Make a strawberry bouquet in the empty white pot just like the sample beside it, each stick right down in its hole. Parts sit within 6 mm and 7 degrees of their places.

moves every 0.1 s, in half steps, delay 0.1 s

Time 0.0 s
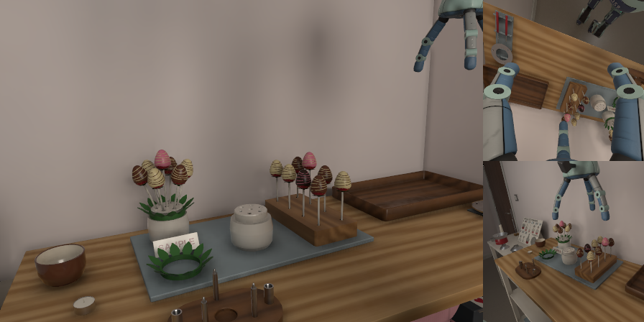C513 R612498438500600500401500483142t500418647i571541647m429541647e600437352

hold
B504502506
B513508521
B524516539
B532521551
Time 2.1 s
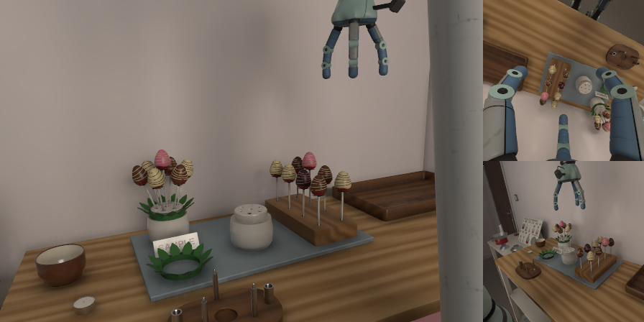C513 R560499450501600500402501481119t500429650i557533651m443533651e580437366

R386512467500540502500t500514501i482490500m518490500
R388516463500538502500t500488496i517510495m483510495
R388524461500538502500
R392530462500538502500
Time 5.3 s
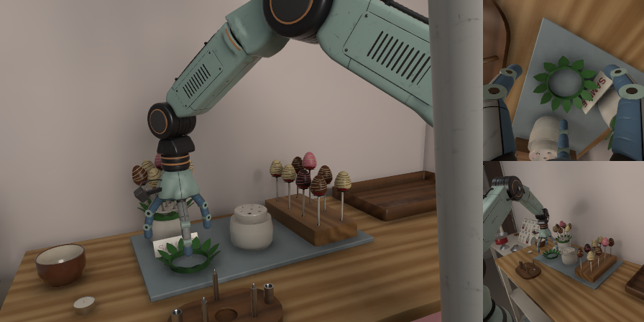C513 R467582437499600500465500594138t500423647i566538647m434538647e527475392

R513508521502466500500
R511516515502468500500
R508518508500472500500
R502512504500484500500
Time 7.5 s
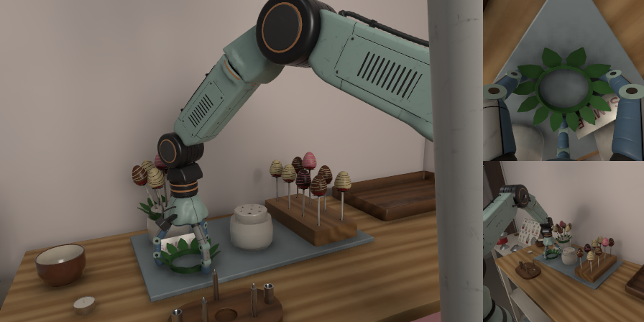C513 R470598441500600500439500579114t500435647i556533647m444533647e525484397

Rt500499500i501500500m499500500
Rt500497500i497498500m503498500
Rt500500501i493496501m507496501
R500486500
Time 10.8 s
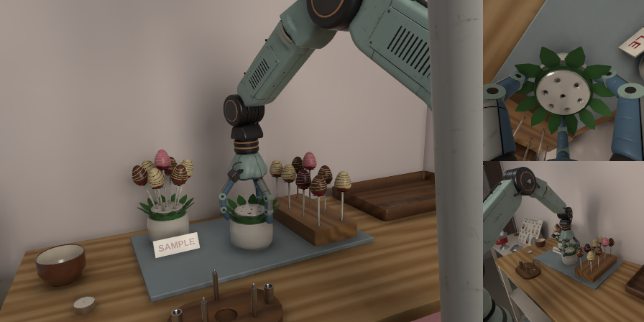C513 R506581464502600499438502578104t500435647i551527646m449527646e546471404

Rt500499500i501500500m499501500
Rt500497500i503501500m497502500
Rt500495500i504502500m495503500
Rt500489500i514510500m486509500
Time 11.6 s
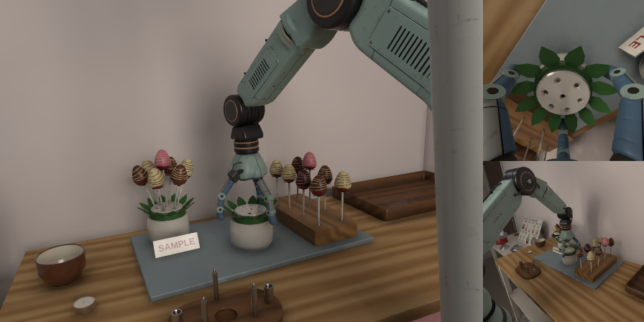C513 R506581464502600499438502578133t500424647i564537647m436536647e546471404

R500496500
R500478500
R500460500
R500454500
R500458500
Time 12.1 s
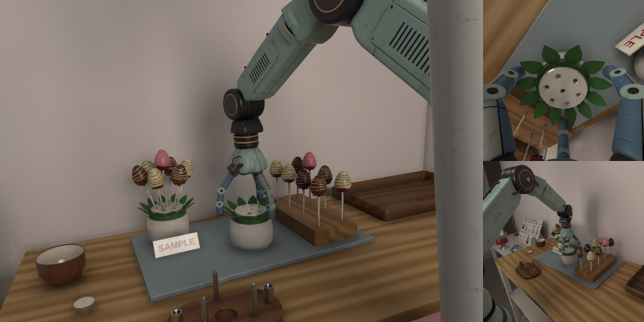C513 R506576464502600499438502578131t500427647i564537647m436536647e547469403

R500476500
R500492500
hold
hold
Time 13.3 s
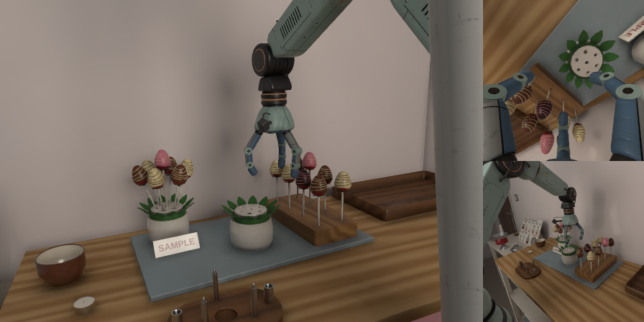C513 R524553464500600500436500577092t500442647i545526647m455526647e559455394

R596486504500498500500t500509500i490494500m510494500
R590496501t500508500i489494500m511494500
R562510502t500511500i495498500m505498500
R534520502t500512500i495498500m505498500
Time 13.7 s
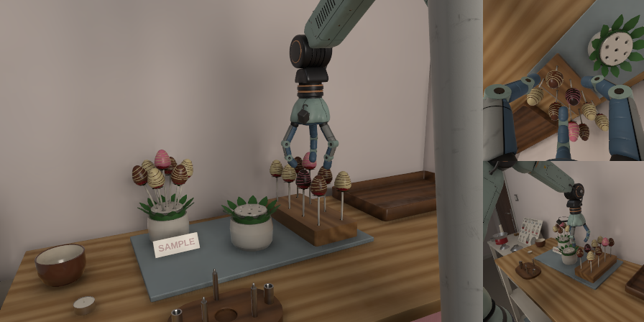C513 R544550464499600500436500577067t500452647i533519647m467519647e568450390

R512516501500498500500t500512500i497498500m503498500
R504506500t500502499i494496499m506496499
Rt500503500i499499500m501499500
Rt500502500
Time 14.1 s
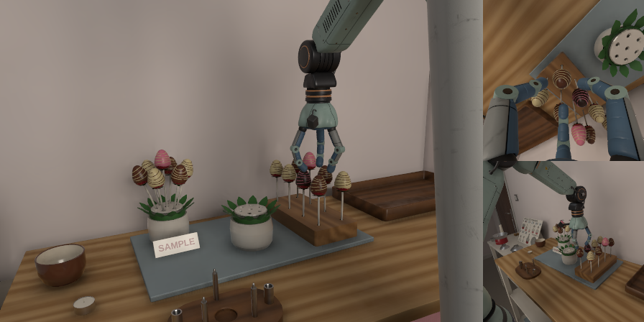C513 R547553464499600500435499576052t500463646i528516646m472516646e570450391

R500504500
R502520498500500498500
R504536496
R504542498
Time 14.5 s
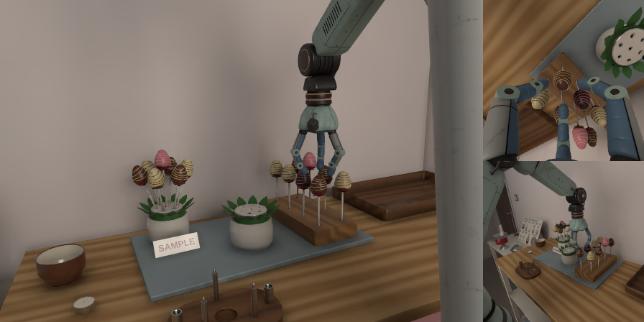C513 R547556464500600500435500576052t500466647i529517647m471517647e570450391

R504544498
R502540500
R500534500
R500520500
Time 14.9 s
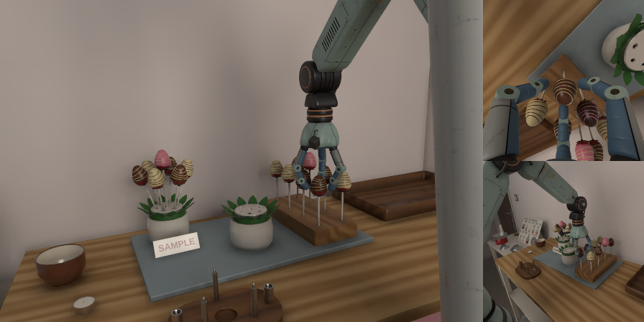C513 R548565464500600500435500576052t500466647i529517647m471517647e569453395

hold
hold
hold
Rt500512500i490494500m510494500
Rt500503499i496498499m504498499
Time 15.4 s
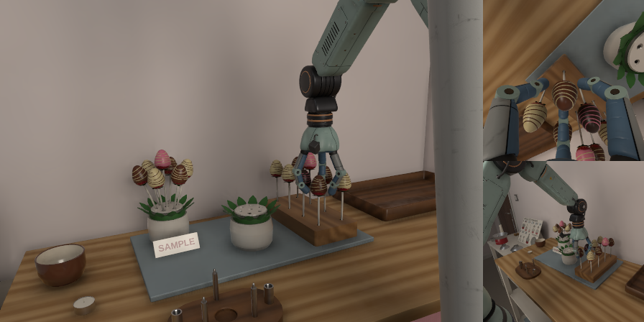C513 R548567464500600500435500576052t500466647i529517647m471517647e568453396

Rt500503500i497498500m503498500
Rt500501500i499499500m501499500
Rt500506499i494497498m506497498
Rt500506498i493496497m507496497
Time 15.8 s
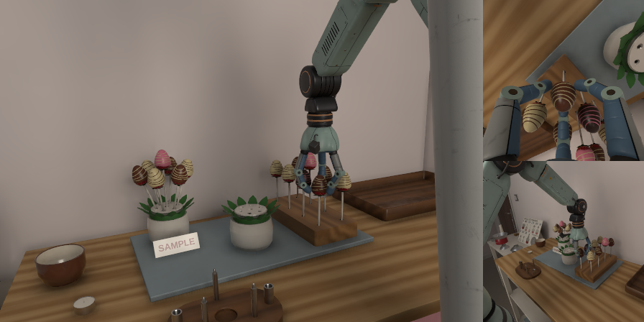C513 R548567464500600500435500576040t500472647i524514647m476514647e568453396

R500488500
R500470500
R500446500500500498500
R498422498500500496500
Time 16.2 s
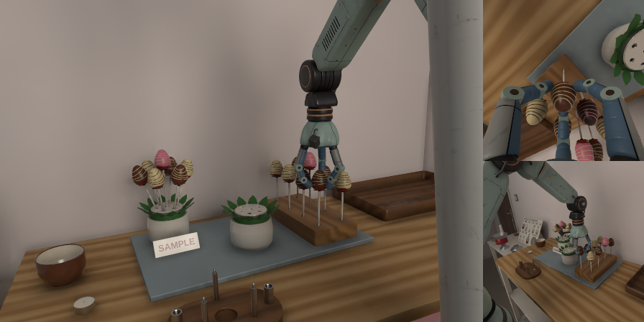C513 R548562464500600500435500576037t500473646i523513646m477513646e569452395

R486412497502500494500i495497499
R468414494505498490500
R444432493505498488500
R420456489503498488500
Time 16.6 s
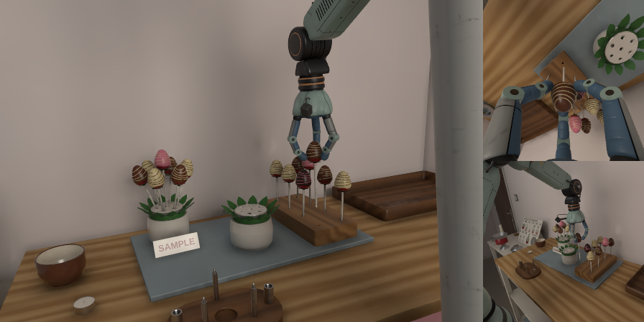C513 R543544463506600503434502575037t500473646i523513646m477513646e569448387

R407476489503498488500
R403484486505498488500
R403490486505496490500
R403494486505496490500
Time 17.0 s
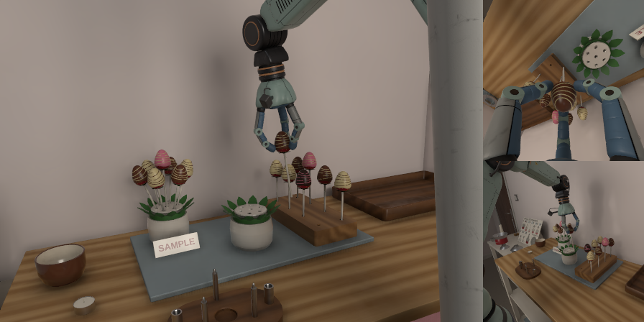C513 R523538461515599506433506574037t500473646i523513646m477513646e560450387

R401500486505498490500
R401506486505498490500
R403512486503498490500
R409516487503498490500
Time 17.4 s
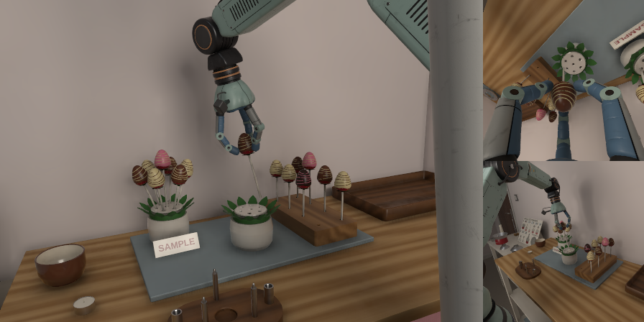C513 R502539458523597509432509573037t500473646i523513646m477513646e547458390

R428522490504498492500i494496498m505497499
R458526494504498494500
R484522499
R496512500
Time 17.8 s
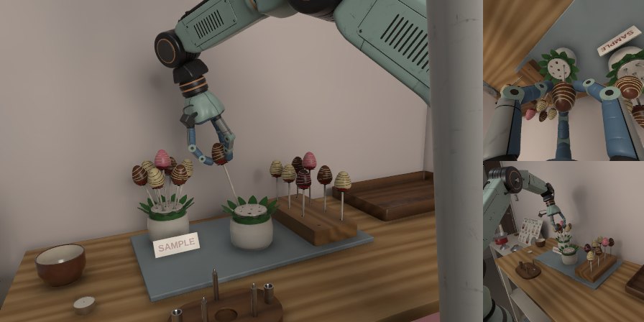C513 R489543456529595512432512572037t500473646i523513646m477513646e535468392

hold
hold
hold
R502506500504498498500
R502514498508498498500
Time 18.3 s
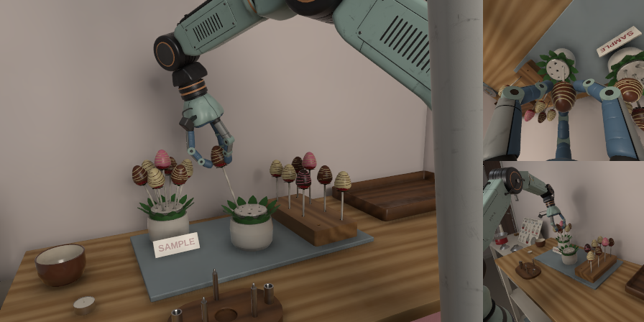C513 R489544456529595512432512572037t500473646i523513646m477513646e534468392

R504518500
R506520502
R508524504
R508526504
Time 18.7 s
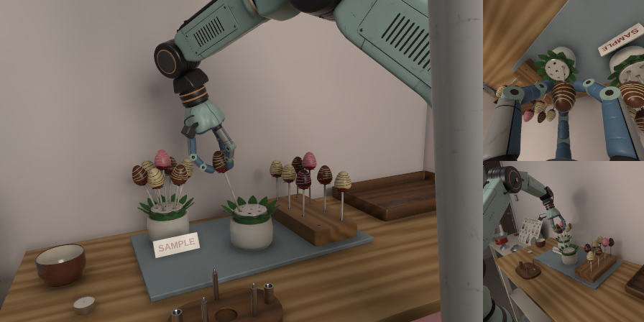C513 R490548456529594515432510572037t500473646i523513646m477513646e535467391

R510528503
R510528505
R508524504
R506518502
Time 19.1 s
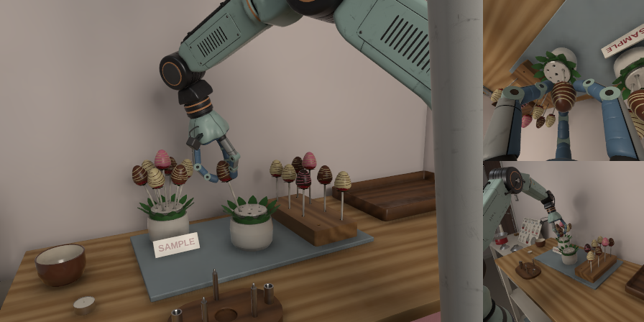C513 R492554457529594515432510572037t500473646i523513646m477513646e535468393

R504510500
hold
hold
Rt500503499i496497498m504497498
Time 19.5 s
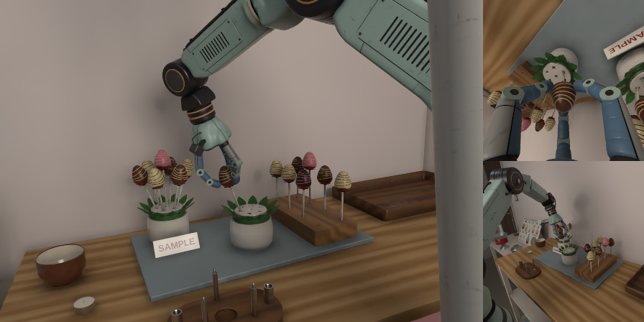C513 R493557458529594515432510572037t500473646i523513646m477513646e535469393

R498498500t500501500i499499500m501499500
R498496500t500499500i501501500m499501500
R498494500t500497500i503502500m497502500
R494478496t500495500i504502500m496503500
R490458493t500495500i505503500m495503500
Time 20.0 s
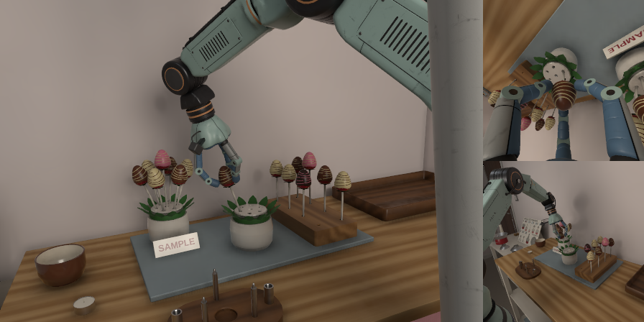C513 R492556458529594515432510572042t500471646i525514647m475514647e535469393

R494438502498496504500
R507430514494494508500
R538450538491494512500
R567478560491494512500
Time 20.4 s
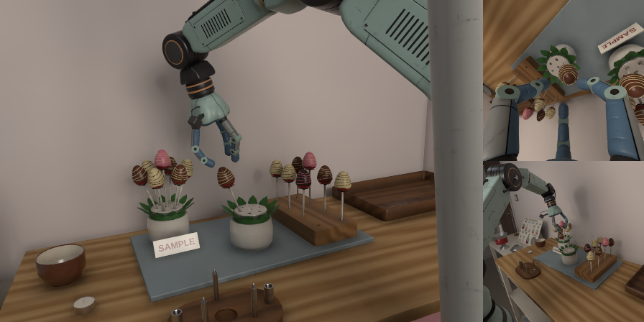C513 R492542459525596513429509570051t500467646i529517647m471517647e537465392

R578496569493494512500
R576502569493496512500
R576506569493496512500
R576512569493494510500
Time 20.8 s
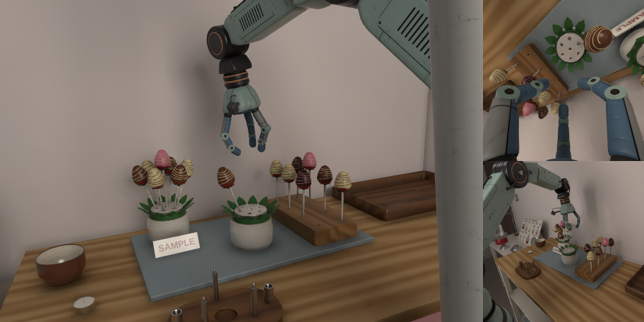C513 R509542474515598508426506567052t500467646i529517647m471517647e547463397

R578518569493494510500
R576524567493494512500
R571528562493494512500
R565530560495494510500
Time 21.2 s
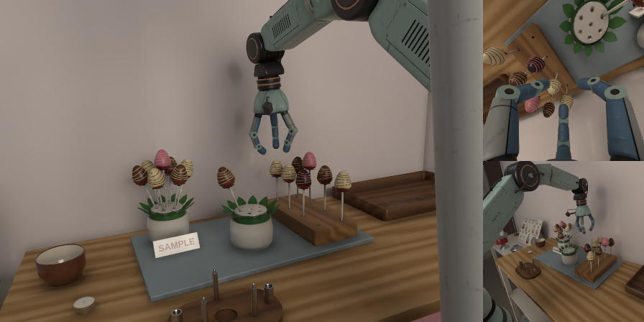C513 R526546488506600503422503563052t500467646i529517647m471517647e555467406

R546532541496496508500
R525530521498498506500
R510520509
R502506502500500500500
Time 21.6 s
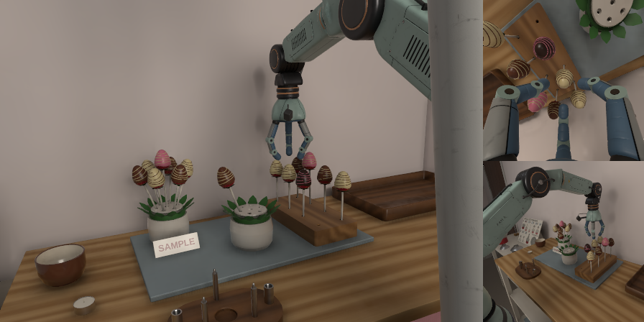C513 R534552496500600500421500561052t500467646i529517647m471517647e561474414

hold
hold
R498520500
R498538500
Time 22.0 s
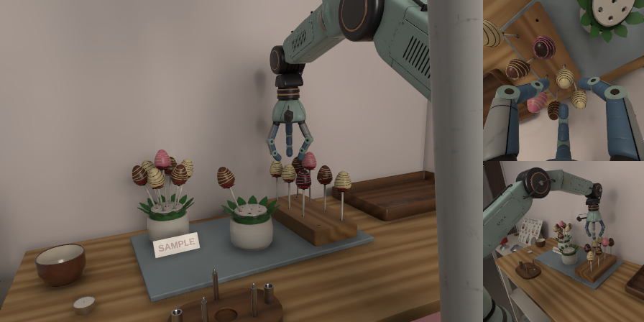C513 R534553496500600500421500561052t500467646i529517647m471517647e561475414

R498546500
R498546500500500502500
R498542500
R500534500500500500500
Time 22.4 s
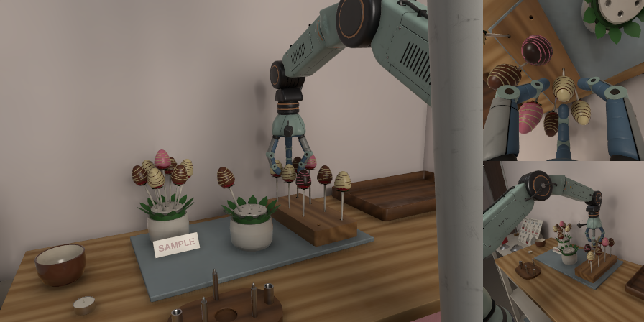C513 R534563496500600500421500561052t500467646i529517647m471517647e560477416

R500520500
hold
hold
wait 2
Rt500505500i495497500m505497500
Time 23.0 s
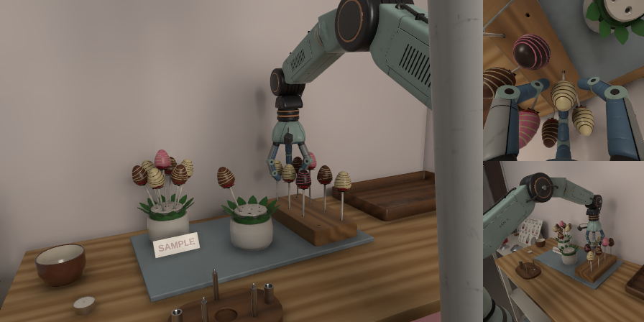C513 R534567496500600500421500561052t500467646i529517647m471517647e560479417

Rt500501500i498499499m502499499
Rt500504499i494496498m506496498
Rt500504500i496498500m504498500
hold
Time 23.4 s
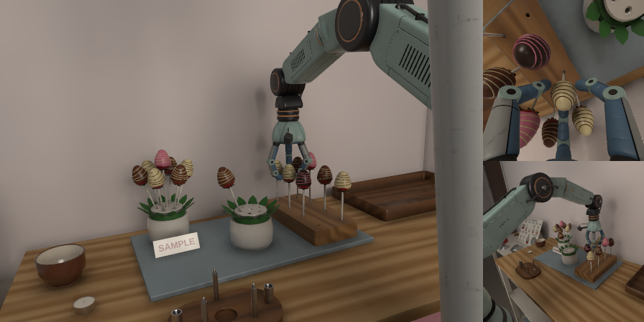C513 R534567496500600500421500561042t500470646i525514646m475514646e560479417

Rt500503501i498499501m502499501
Rt500499500i500499500m500499500
Rt500503499i496497498m504497498
R500498500t500504498i494496497m506496497
R500480500t500505498i494497498m506497498
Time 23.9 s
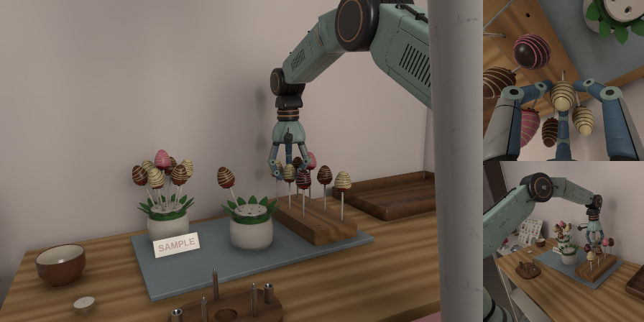C513 R534567496500600500421500561038t500472646i523513646m477513646e560478417

R500458500
R500434500502500500500
R498418496504500500500t500504499
R491412481508500498500
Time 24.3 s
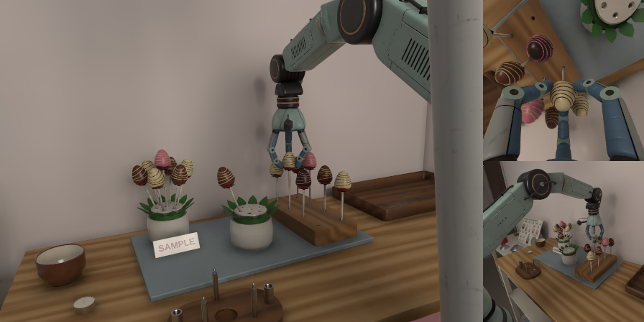C513 R534556496500600501421499561037t500473646i522513646m478513646e560476415

R480422463512500499500
R467442440512500499500
R458464423510500499500
R453478417510500499500
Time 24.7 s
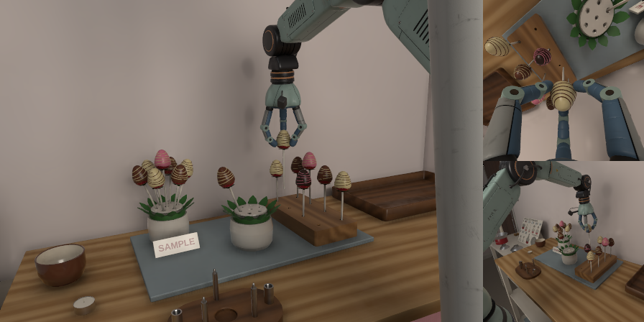C513 R528541486501600510421495561037t500473646i522513646m478513646e561462404

R453484417510500499500
R453490415510500499500
R451496415510500499500
R451502415510500499500
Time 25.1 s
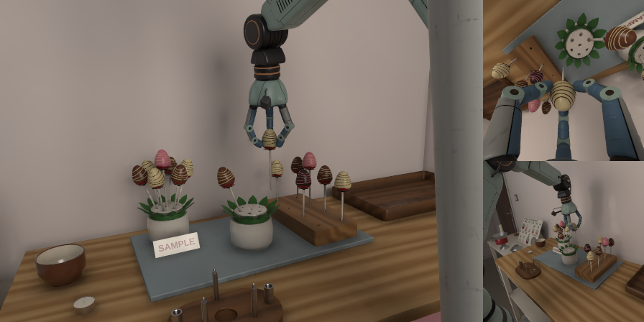C513 R518538468502598518420491560037t500473646i522513646m478513646e560451388

R453508415510500499500
R455512417510500499500
R458516427510500499500
R469524450508500500500
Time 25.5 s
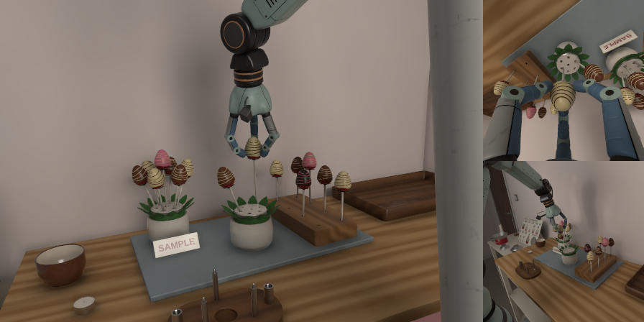C513 R507540450504596527420486559037t500473646i522513646m478513646e560445377

R483526477504500500500
R494518494502500500500
hold
R500500500
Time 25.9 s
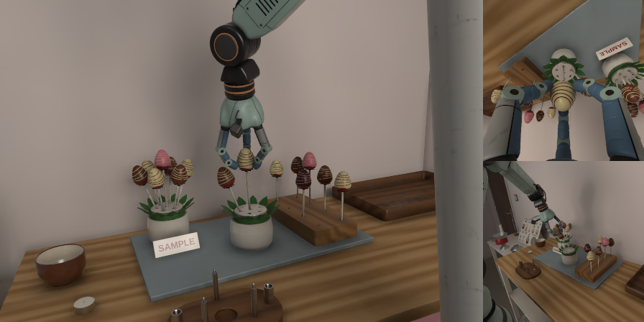C513 R504544445504595531420484558037t500473646i522513646m478513646e559444374

hold
hold
R500506502
R498514504
R498518506
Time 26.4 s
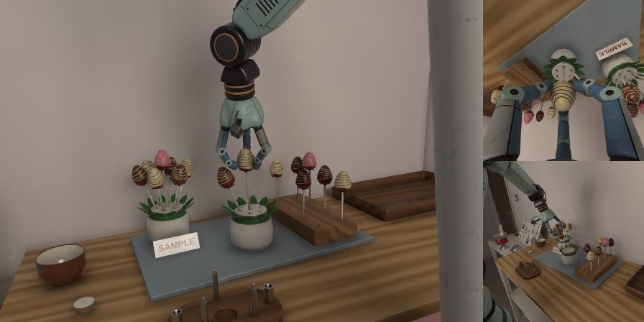C513 R504545445504595531420484558037t500473646i522513646m478513646e558444374

R500520506
R502524508
R501528510
R501530510
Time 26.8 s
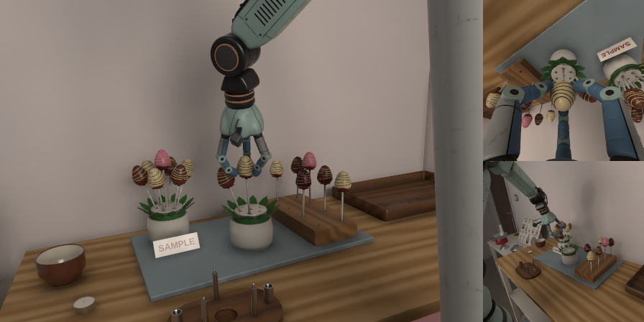C513 R504549447504595530420485558037t500473646i522513646m478513646e557446377

R501530510
R500524508
R502518506
R502510504
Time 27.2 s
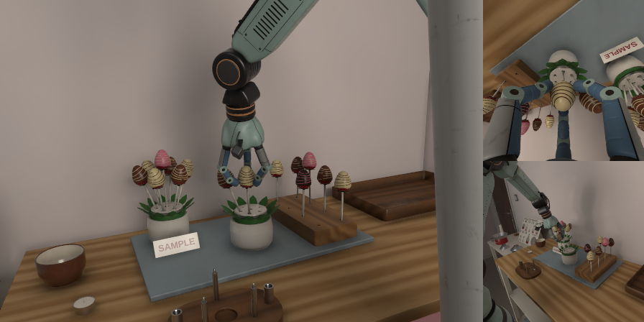C513 R504555449504595530420484558037t500473646i522513646m478513646e554448379

hold
hold
R500500500t500503499i496497499m504498499
R500498500t500501500i499499500m501499500
R500498498t500499500i501501500m499501500
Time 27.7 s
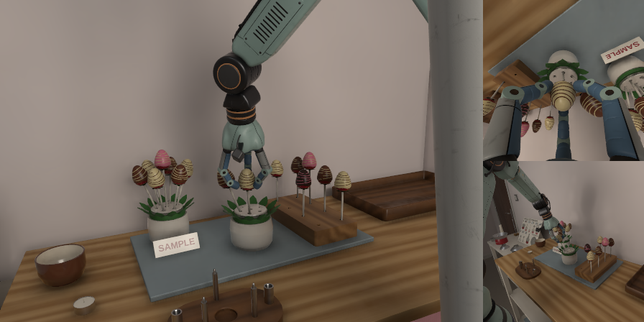C513 R504556449504595531420484558037t500473646i523513646m478513646e554449380

R498494498t500497500i503502500m497502500
R498476492t500495500i504503500m496502500
R501456490t500495500i505503500m495503500
R511448513498502504500m496502500
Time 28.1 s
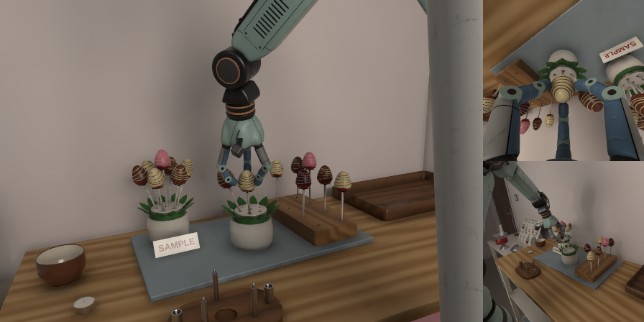C513 R504553448504595531420484558045t500469646i526515646m474515646e555448379

R523452545496502508500
R536468576493502510500
R539486592493500510500
R541496596495500510500
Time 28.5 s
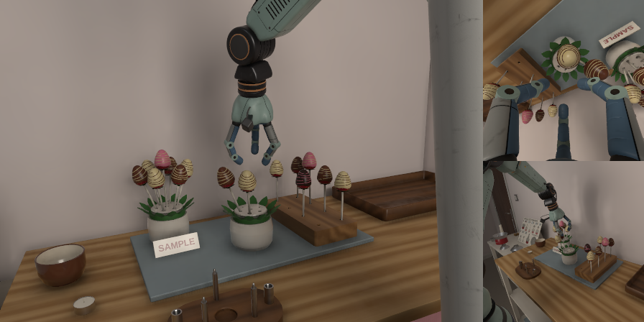C513 R509544460498596527422482560051t500467646i529517646m471517646e559447380

R542500599495502510500
R544504599495502510500
R544510599495502510500
R542514599495502510500
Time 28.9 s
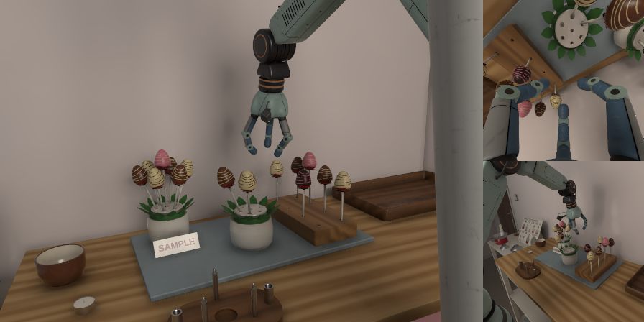C513 R519544481491597523424479562051t500467646i529517646m471517646e561453392

R541516596495502510500
R541520593495502510500
R537526586497500510500
R524530564498500508500
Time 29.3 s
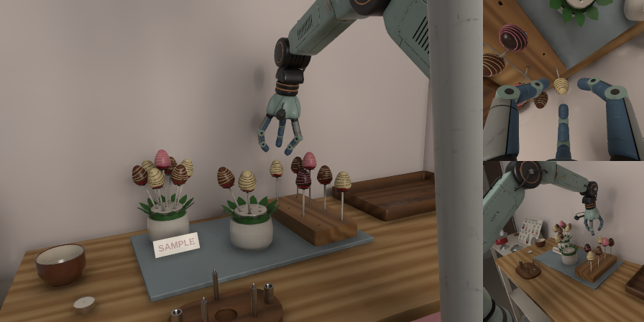C513 R528548502484597518427476564051t500467646i529517646m471517646e563466408

R510530537
R501518516500502502500
hold
hold
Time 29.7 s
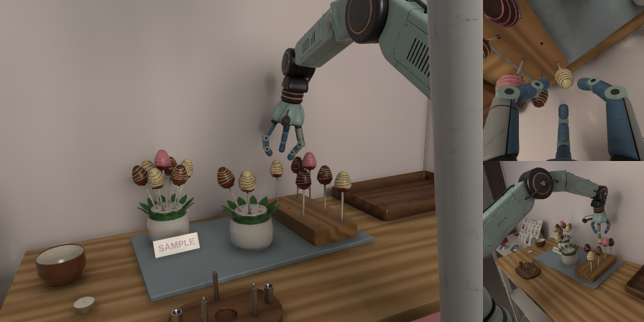C513 R530553509481597517428475564051t500467646i529517646m471517646e564475416

hold
R496518502
R492538504502498502500
R490546505
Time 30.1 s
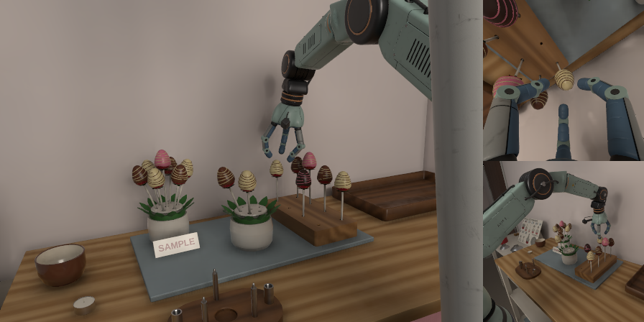C513 R529556509481597517428474564051t500467646i529517646m471517646e564476416

R492544508
R492540508
R494532508
R496520504
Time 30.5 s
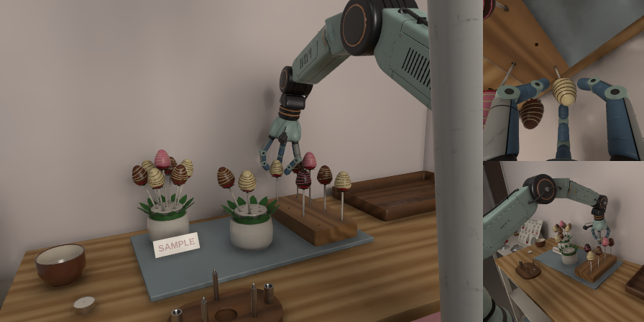C513 R528565511480596518428473564051t500467646i529517646m471517646e563480419

hold
hold
hold
Rt500505500i495497500m505497500
Rt500501500i499499500m501499500
